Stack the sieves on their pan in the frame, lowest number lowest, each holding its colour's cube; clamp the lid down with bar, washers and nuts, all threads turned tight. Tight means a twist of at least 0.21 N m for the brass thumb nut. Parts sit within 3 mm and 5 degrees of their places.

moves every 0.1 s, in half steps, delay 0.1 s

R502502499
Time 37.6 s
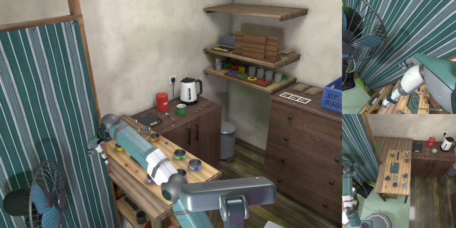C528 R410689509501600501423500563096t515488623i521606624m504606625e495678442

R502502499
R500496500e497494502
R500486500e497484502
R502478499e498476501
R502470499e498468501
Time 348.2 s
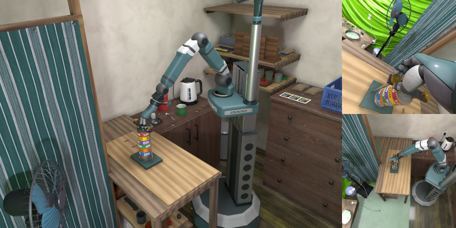C528 R458711610502600496412500452019t508529624i525562625m507564626e538602665

R499500506485524493500
R499500506485522493500t516531488
R499500506484522494500
R497500507484522494500t517531488i496487495
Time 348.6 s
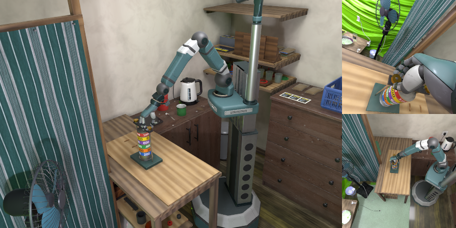C528 R458711610505599485406500466018t508530624i525562625m505564626e538601665

R497500507484522494500
R499502506482522495500t518531488
R499502506483522497500
R499500503489514498500t519530487i497485494
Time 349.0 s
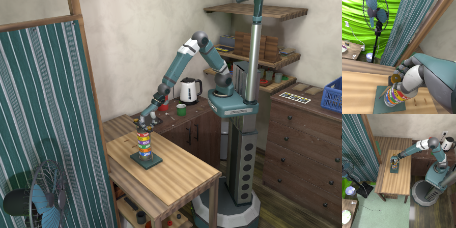C528 R458711610505597475402499478018t508530624i524563625m504563625e538601666

hold
Rt520530488i496483494
R497500499
R501500497500500500500
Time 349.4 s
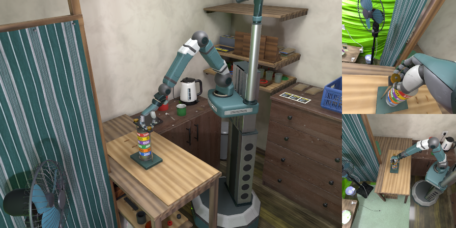C528 R459711610504595470401499484017t509531623i525565625m504563625e538601666

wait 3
Rt517525490i497484494m501487494
Rt508511498i498493498m501494498
Rt500499500i500501500m500501500
Rt500497500i500503500m500502500
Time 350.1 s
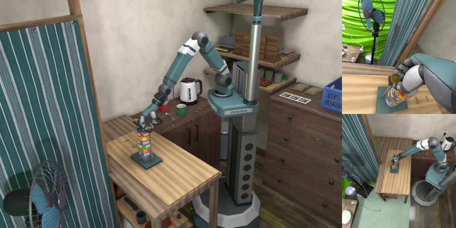C528 R459711610504595470401499483018t509531623i525565626m504563625e538601666

Rt501496500i500505500m499504500
Rt505489501i500510500m501510500
Rt507489501i499509500m501511500
R500500500t505493501i499504500m503509500
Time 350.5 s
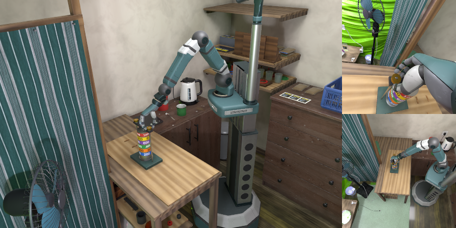C528 R459711610504595470401499484029t509525624i525571626m504569626e538601666

R499500503t503499500i499499500m502503500
Rm501499500
Rm500497500
hold
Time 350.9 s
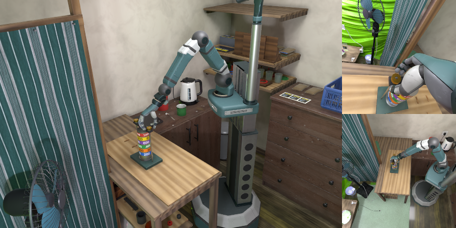C528 R459711610504595470401499484040t514519624i524574626m506576625e538601666

Rt501500500
R502500499
hold
R500500500
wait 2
R499500498499502498500
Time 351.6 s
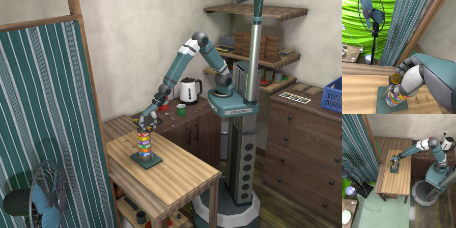C528 R459711610504595470401499484039t515520624i524574626m506574625e538601666

hold
hold
hold
R499498498509488503500
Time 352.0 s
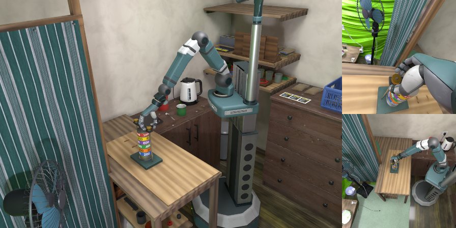C528 R458711610505595470401500485039t515520624i524574626m506574625e538601666

R498498497519476506500
R499500496523470506500
R499500496522470507500
R499498496520470508500
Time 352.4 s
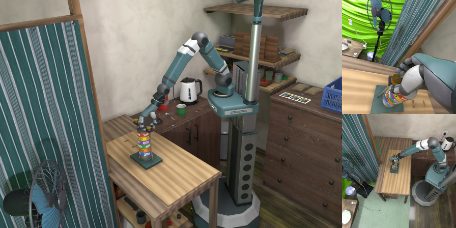C528 R458711610505598481404499471039t515520624i524574626m506574625e538601666

R501498497520470508500
R502500496518470509500
R504500495520470511500
R504500495518470512500
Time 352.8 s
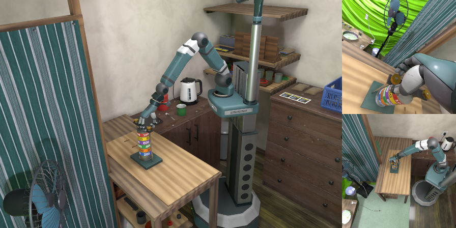C528 R458711610503600495411500454039t515520624i524574626m506574625e537602665

R503500498516470513500
R503500498516470513500
R505500497517468515500
R505500497516470516500
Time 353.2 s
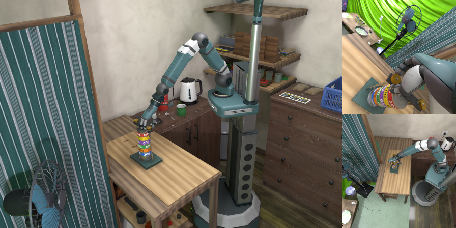C528 R459711609492599509426500433039t515520624i524574626m506574625e538602664

R503500498513472515500
R502500499508482512500
hold
hold
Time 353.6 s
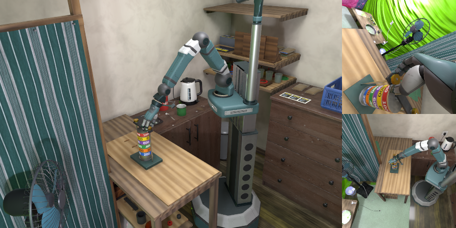C528 R459711609479597515440500420039t515520624i524574626m506574625e539601664

hold
Rt500505500i500494500m500495500
hold
Ri500494500m500495500
Rt500504500i500493500m500495500
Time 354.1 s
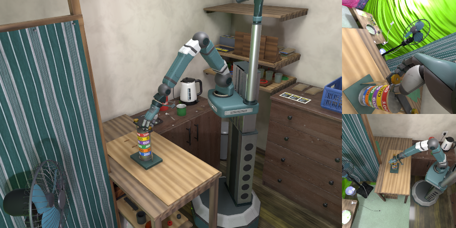C528 R459711609479597515440500420032t515523624i524570626m506570626e539601664

Rt500504500i500494500m500495500
Rt500504500i500493500m500495500
Rt500499500i500498499m500494500
Rt500506498i499495498m500497498
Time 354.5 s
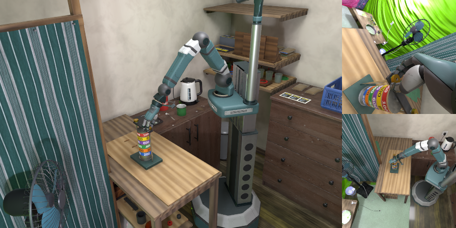C528 R459711609479597515440500420025t515525624i524565626m506566626e539601664

Rt501518495i498490496m500493496
Rt503529490i498485495m500488494
R501500502498504497500t503525492i498487496m500489495
R498498501494512492500i498487496
R497498502492520488500m499488495
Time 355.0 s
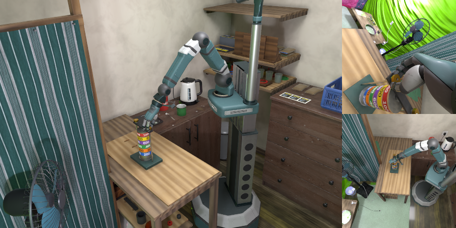C528 R459711609481597515438500421021t515527624i524562625m507564625e539601664

R497498502489522488500t503526491i498487495
R498498504489522488500t505529489i497485495m499486494
R498498504488522489500i497486495
R496498505489522491500
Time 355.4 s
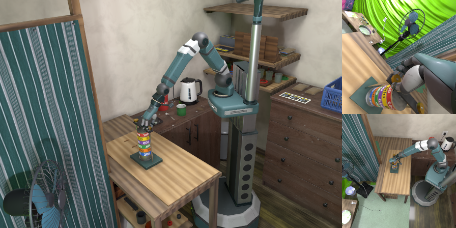C528 R459711609491599509427500432020t512528624i525562625m506564625e538602664

R496498505489522491500t508528490
R496498505489522491500
R496498505487522492500
R496498505487522492500t511528490i497486495
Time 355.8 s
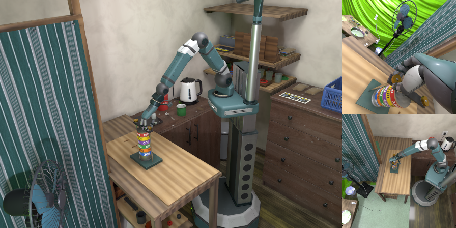C528 R459711609499600502417500444019t510528624i525561625m506564625e538602664

R497498507487522492500
R497500507487522492500t514528489
R497500507485522493500
R497500507485522493500
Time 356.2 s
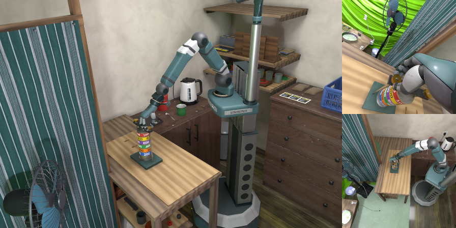C528 R458711609503600493411500455019t509528623i525561625m506564625e537602665

R497500507485522493500t515528489i496485494
R497500507484522494500
R499500506484522494500t517528490
R499500506482522495500
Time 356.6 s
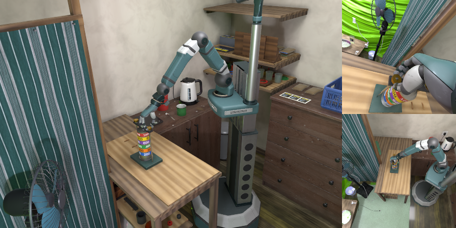C528 R458711609505598481404499471019t507529623i524562625m507564625e538601665

R497500507482522495500t520528489
R497500507486518497500
Rt522528489i497484494m499485494
hold
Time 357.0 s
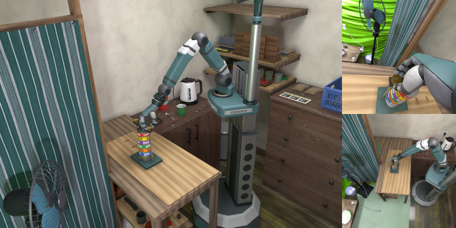C528 R458711610504595470401499483019t507529623i524562625m507564625e538601666

hold
R502500499500500500500
hold
R500500500
hold
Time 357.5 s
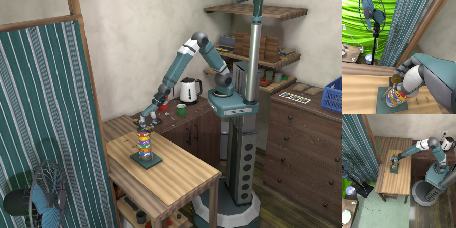C528 R458711610504595470402499483019t507529623i523562626m507565625e538601666

Rt513518495i498490496m499490496
Rt503503500i500498500m500498500
Rt500498500i500502500m500502500
Rt501496500i500504500m500503500
Rt503492500i500510499m500507499
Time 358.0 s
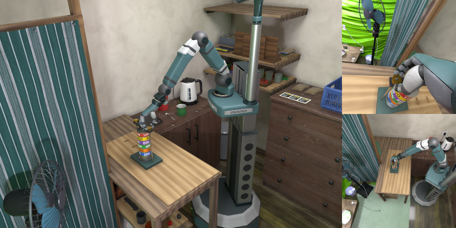C528 R458711609504595470401499483022t505528623i524564626m507567625e538601666

Rt507490501i500512499m500510499
Rt507493501i500508500m500506500
Rt506498501i500503500
R498500501m499499501
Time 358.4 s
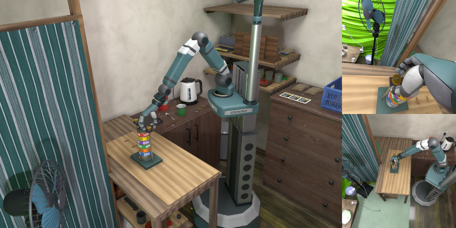C528 R458711609504595470401499483041t512518624i524575625m507575625e538601666

Ri500499500
hold
R502500499t501500500
hold
hold
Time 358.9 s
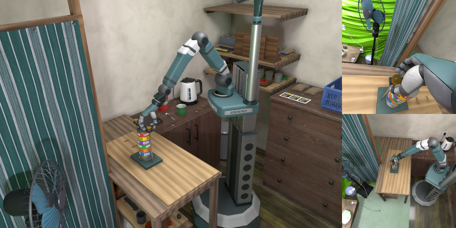C528 R458711609504595470401499483039t514519624i524574625m506574626e538601666

R499478503499502498500t500498500i500502500m500502500
R497456507500502500500
R487444516504500502500i500502500
R478448525508494504500
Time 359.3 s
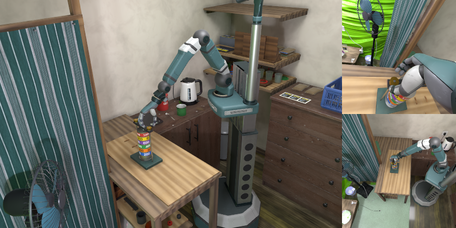C528 R458706610504595470401499484042t515518624i524575625m506576626e540599668

R472468529516488509500
R470490530521480510500
R470502530524476510500
R470506530522476511500
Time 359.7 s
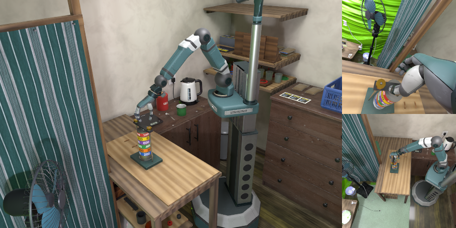C528 R452700617501598482404496474043t515518624i524576625m506576626e541598671

R469508533523476513500
R469510533524476510500
R469512533524476510500
R471514532524476510500
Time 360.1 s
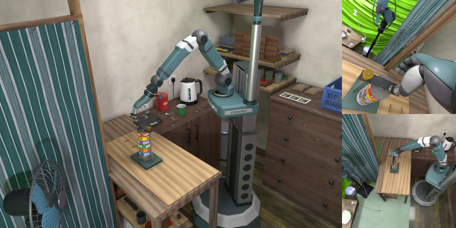C528 R446702624495600499410495456043t515518624i524576625m506576626e538599671

R474514533524474510500
R474516533524476510500
R474520530520478508500
R477524530517484508500
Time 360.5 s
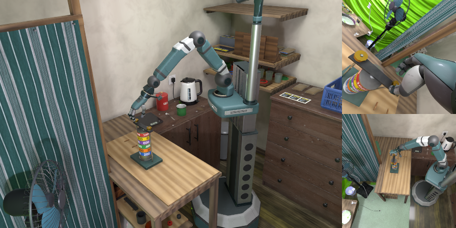C528 R440705631487598514420498440043t515518624i524576625m506576626e534601671

R481528525
R486528519
R494520512
R496506505500500500500
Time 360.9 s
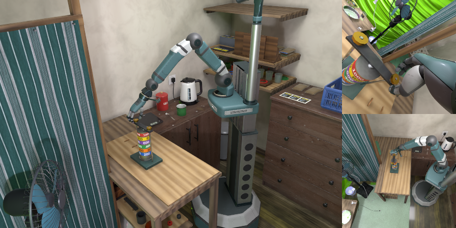C528 R436711636484597519423500436043t515518624i524576625m506576626e530604672

hold
hold
R502502499
R502502496500498500500
hold
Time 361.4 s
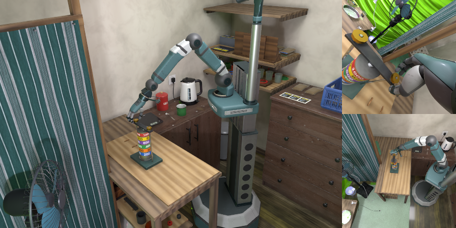C528 R436711636484597520423500436043t515518624i524576625m506576626e529605672

R502500499
hold
hold
Rt501505501i500495500m500494500
hold
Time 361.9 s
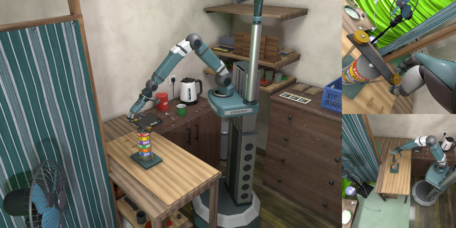C528 R437712635483597520423500436043t515518624i524576625m506576626e529605671

Ri500495500m500494500
Rt500505500i500495500m500494500
Rt500506500i500495500m500494500
Rt500506500i500495500m500494500
